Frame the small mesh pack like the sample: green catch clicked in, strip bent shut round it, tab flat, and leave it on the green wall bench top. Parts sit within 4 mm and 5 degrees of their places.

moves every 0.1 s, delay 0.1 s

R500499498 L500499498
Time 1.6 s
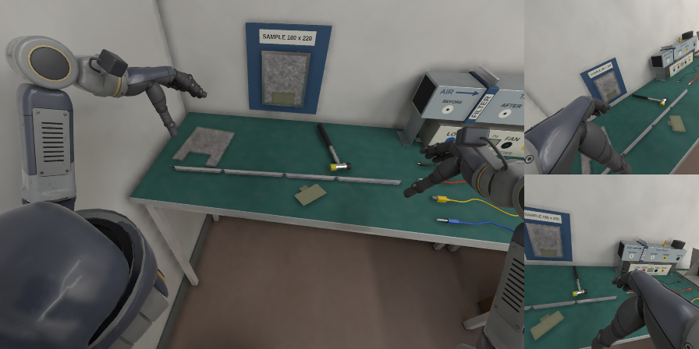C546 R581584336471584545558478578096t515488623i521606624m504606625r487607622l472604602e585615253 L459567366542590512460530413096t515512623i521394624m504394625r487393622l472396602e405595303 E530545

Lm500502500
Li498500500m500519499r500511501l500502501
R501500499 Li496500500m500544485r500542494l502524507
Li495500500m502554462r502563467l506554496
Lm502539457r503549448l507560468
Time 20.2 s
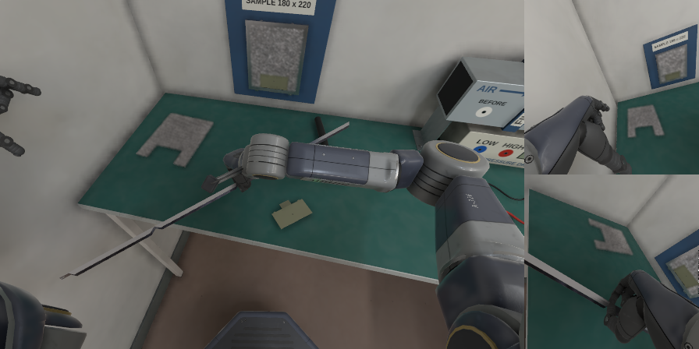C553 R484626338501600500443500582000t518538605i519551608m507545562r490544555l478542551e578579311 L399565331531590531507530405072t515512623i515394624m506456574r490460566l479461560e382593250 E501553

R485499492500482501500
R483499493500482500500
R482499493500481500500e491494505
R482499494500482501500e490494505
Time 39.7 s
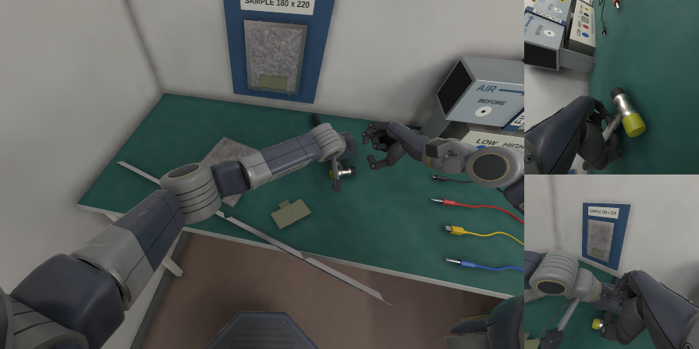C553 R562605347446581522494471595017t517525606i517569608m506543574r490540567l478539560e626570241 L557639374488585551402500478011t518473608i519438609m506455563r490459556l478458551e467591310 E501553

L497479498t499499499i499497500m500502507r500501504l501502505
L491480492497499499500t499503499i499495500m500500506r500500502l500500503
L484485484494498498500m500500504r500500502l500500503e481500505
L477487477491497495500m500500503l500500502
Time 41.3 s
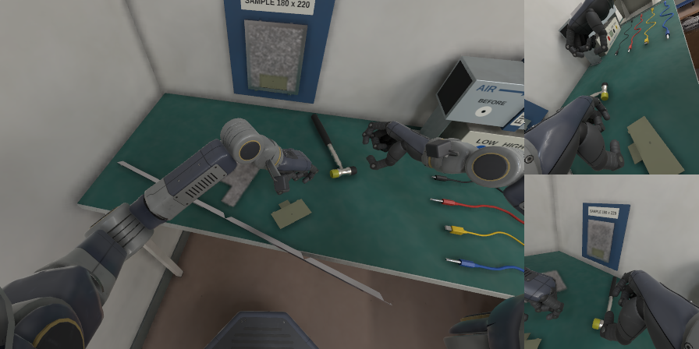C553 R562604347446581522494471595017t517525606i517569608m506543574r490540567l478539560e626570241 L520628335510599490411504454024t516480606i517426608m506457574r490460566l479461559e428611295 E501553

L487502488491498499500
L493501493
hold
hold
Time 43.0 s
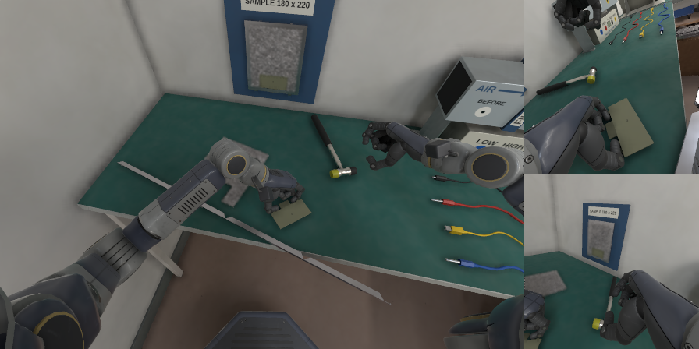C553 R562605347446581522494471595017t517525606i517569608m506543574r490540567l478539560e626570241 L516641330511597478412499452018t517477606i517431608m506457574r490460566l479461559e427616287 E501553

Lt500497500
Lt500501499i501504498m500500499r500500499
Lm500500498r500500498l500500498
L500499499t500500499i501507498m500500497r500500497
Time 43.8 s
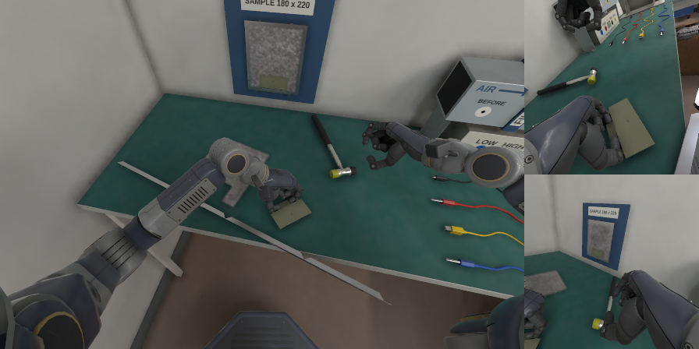C553 R563605347446581522494471595017t517525606i517569608m506543574r490540567l478539560e626570241 L516638330511597478412499452014t517474607i518434608m506457570r490459563l479460556e427615289 E501553

L499489500m500500497r500500497l500500498
Lm500500497l500500498
Lm500500497r500499497l500499498
hold
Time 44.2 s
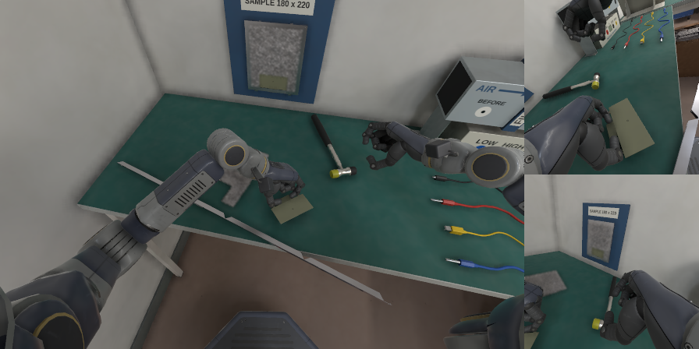C553 R563605347446581522494471595017t517525606i517569608m506543574r490540567l478539560e626570241 L516634331511597478412499452014t517474607i518434608m506457567r490459559l479460554e427614291 E501553

L496497499500497499500m500499497l500499498
L490492500500492499500r499499498
L484491502499488500500
L481494502499484500500
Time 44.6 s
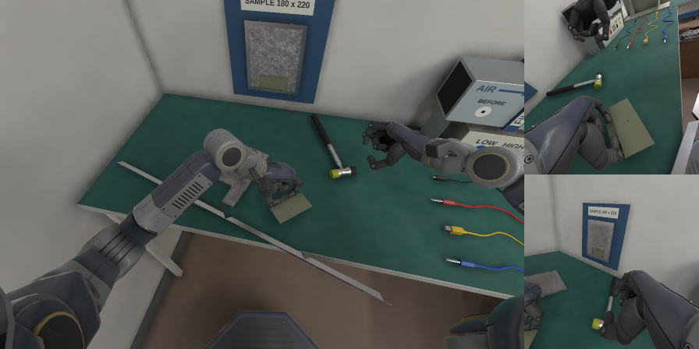C553 R562605347446581522494471595017t517525606i517569608m506543574r490540567l478539560e626570241 L513632331514597479416500445014t517474607i518434608m506456563r490458557l478459552e425615288 E501553

L479497502500482499500
L479499502500482499500
L479499502499482500500m500499499r500499499l500500499e495509483
L479500501499482500500e496508483
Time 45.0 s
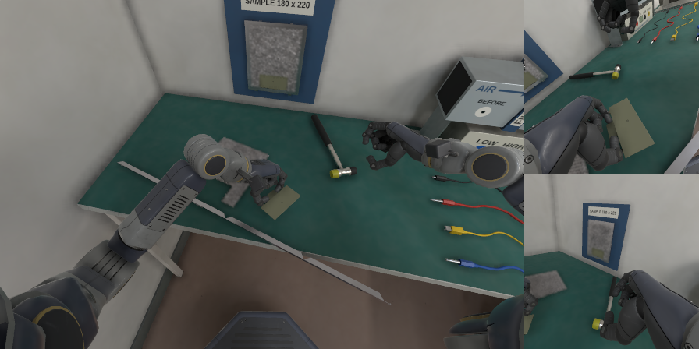C553 R563605347446581522494471595017t517525606i517569608m506543574r490540567l478539560e626570241 L505630333520596483434500425014t517474607i518434608m506456563r490458556l478459551e423620279 E501553

L480500501499482500500
L481499501500482500500
L481499500500482500500
L481500500500481499500
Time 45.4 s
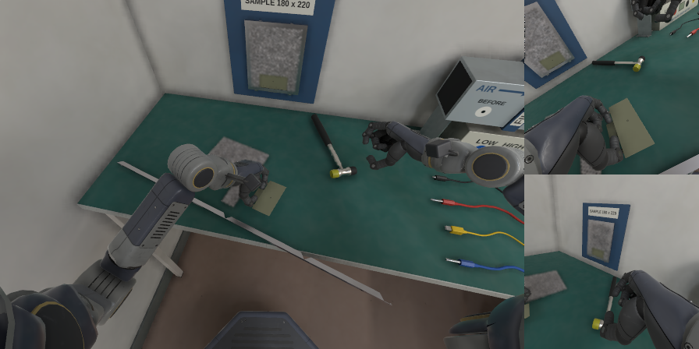C553 R563605347446581522494471595017t517525606i517569608m506543574r490540567l478539560e626570241 L496630334525596488458500409015t517474607i518434608m506455562r490457556l478458551e424624271 E501553

L481500500500481499500
L481500500499482500500
L482500500499482500500
L483500500500482500500
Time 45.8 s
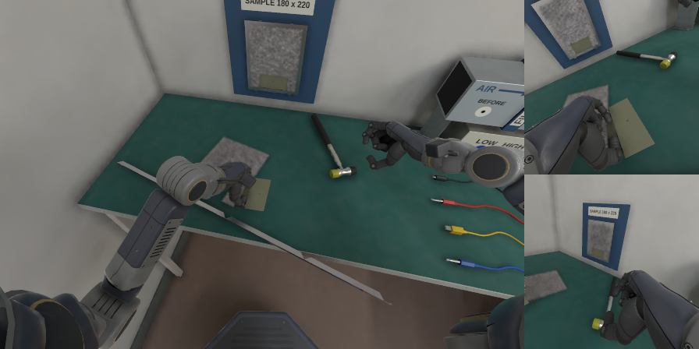C553 R563605347446581522494471595017t517525606i517569608m506543574r490540567l478539560e626570241 L488630335528596495486499401015t517474607i518434608m506455562r490457556l478458551e427628263 E501553

L483500500500482500500e506504489
L483500500500482499500e505503491
L484500500500482499500
L484500500500482500500
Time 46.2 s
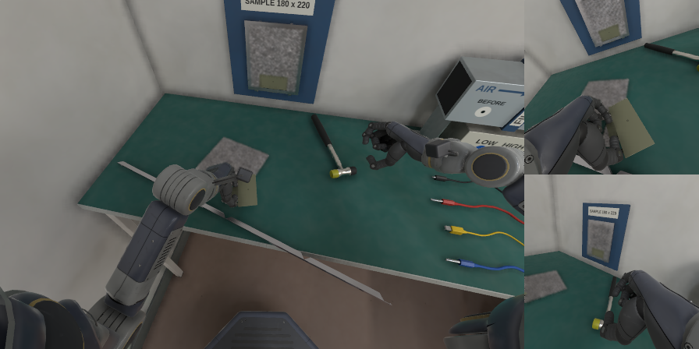C553 R563605348446581522494471595017t517525606i517569608m506543574r490540567l478539560e626570241 L481631335530595503514499401015t517474607i518434608m506455562r490457556l478458551e430630258 E501553

L484500500500482500500
L485500500500481500500
L486500500500481499500
L486499500501482499500
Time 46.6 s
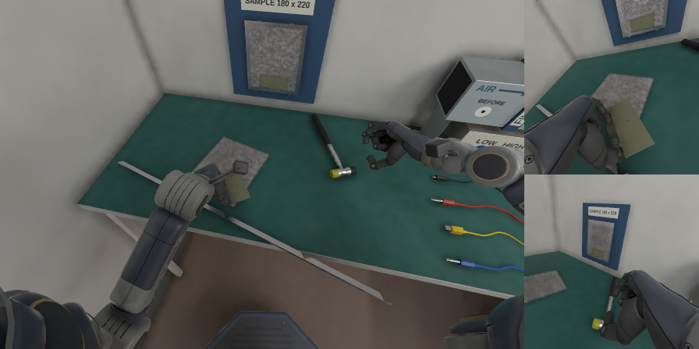C553 R563605348446581522494471595017t517525606i517569608m506543574r490540567l478539560e626570241 L475631336528595511539499408015t517474607i518434608m506455562r490457556l478458551e432630257 E501553

L485500501501482500500
L486500501500482500500
L487500501500482500500
L487500501500482500500
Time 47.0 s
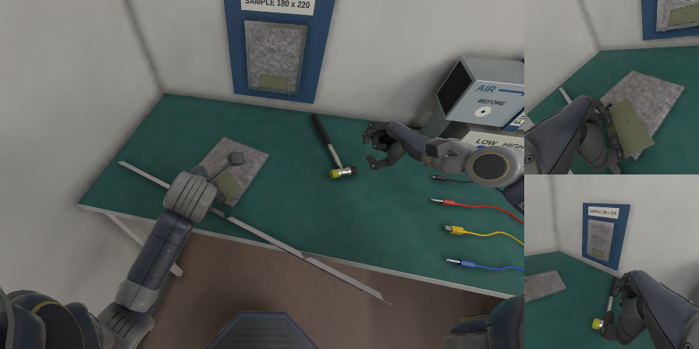C553 R563605348446581522494471595017t517525606i517569608m506543574r490540567l478539560e626570241 L468631337524595520566499424015t517474607i518434608m506455562r490457556l478458551e433630259 E501553

L487501501500482499500e496497513
L488503502501483499500
L490508501501485500500
L492513501500488500500
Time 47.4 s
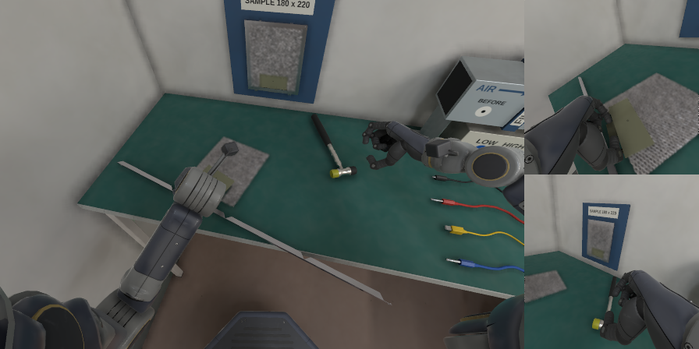C553 R563605348446581522494471595017t517525606i517569608m506543574r490540567l478539560e626570241 L463632339519594527583499445015t517474607i518434608m506455562r490457556l478458551e433629263 E501553

L494512500500492500500
L497506499
hold
L499500500500500500500
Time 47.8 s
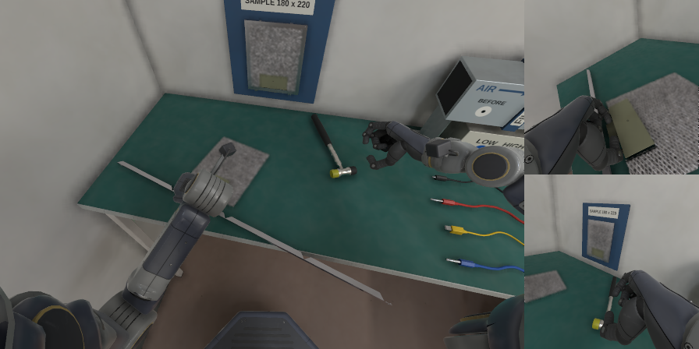C553 R563604347446581522494471595017t517525606i517569608m506543574r490540567l478539560e626570241 L461636339516594529588499453015t517474607i518434608m506455562r490457556l478458551e434630261 E501553

hold
hold
L499502500503500505500
L499505501505500510500
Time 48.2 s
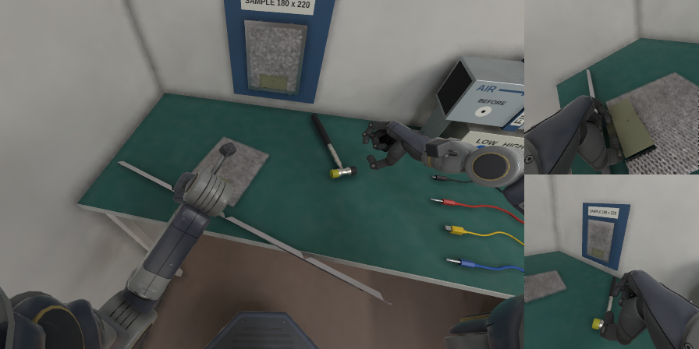C553 R563605347446581522494471595017t517525606i517569608m506543574r490540567l478539560e626570241 L461636339515594529589501453015t517474607i518434608m506455562r490457556l478458551e434630261 E501553

L499507500504500508500
L500508499503500503500
L502505498
L504502498500500499500
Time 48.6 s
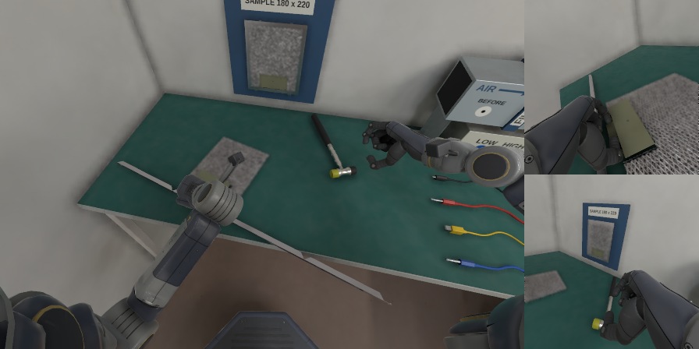C553 R563605348446581522494471595017t517525606i517569608m506543574r490540567l478539560e626570241 L461639340506594534588511454015t517474607i518434608m506455562r490457556l478458551e436631257 E501553

L502503499497500494500
L500504500494500490500
L499502502496500492500
L500501503t501495498i501508497
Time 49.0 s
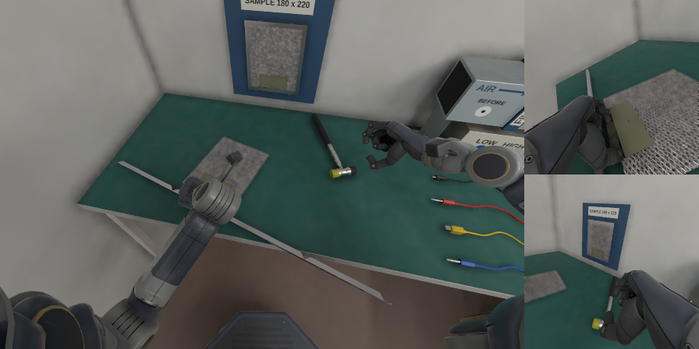C553 R563605348446581522494471595017t517525606i517569608m506543574r490540567l478539560e626570241 L462640340515594530589501454015t518474607i518434608m506455562r490457556l478458551e435631259 E501553

Lt501494497i501509496
Lt500493497i501510496
Lt500491496i501511495
Lt501490496i502512495
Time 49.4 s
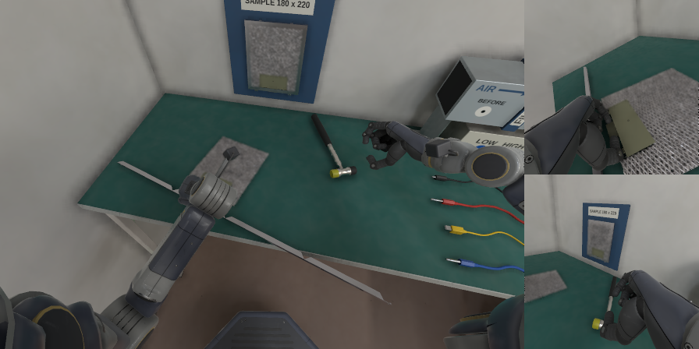C553 R563605348446581522494471595017t517525606i517569608m506543574r490540567l478539560e626570241 L462640341516594529589499454015t518474607i517434608m506455562r490457556l478458551e435630260 E501553

Lt501492497i502510496
Lt500497499i500504499
L499501500t500501500i500499500
Lt500502500i500498500
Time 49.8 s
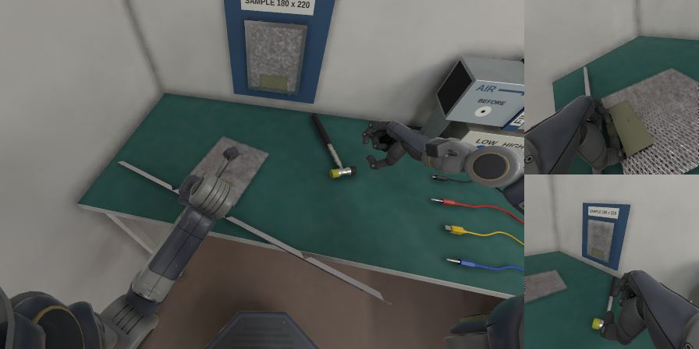C553 R563605348446581522494471595017t517525606i517569608m506543574r490540567l478539560e626570241 L462640341516594529589499454015t518474607i517434608m506455562r490457556l478458551e435630260 E501553

L500499500t499504500i499496500
L499490499t499505501i499495500
L500483501t499505500i499493500m500501505r500501504l501501504
L506489513m500502507l500501503
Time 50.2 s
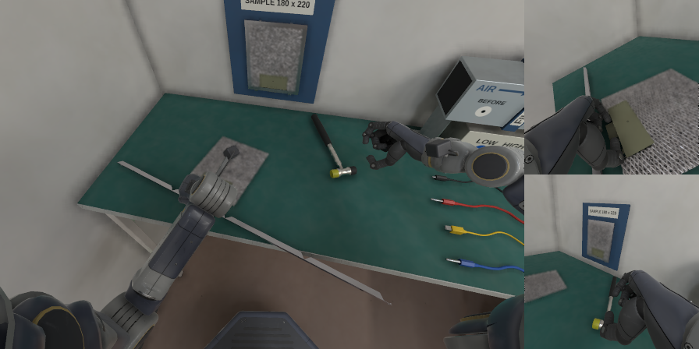C553 R563605348446581522494471595017t517525606i517569608m506543574r490540567l478539560e626570241 L462637341516594529589499454022t517479608i517429608m506455563r490457556l478459551e434629263 E501553

L512500524t500501499m500502507r500502506l501502505e495488534
L509508517m500500506r500501503l500501503
L503511504m500500505
L500512497r500500502l500500502
